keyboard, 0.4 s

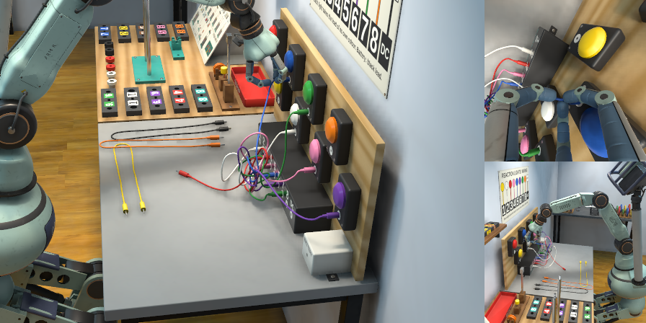R 119 754 1659, 46 88 9, 87 -47 17, 11, tips 0 -23 133, 8 0 136, -9 1 136. Base. Camera 988, 2 52 86, 100 -4 0

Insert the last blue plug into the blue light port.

> a2 r7 s1 z23 index 11 7 1 middle -12 7 1
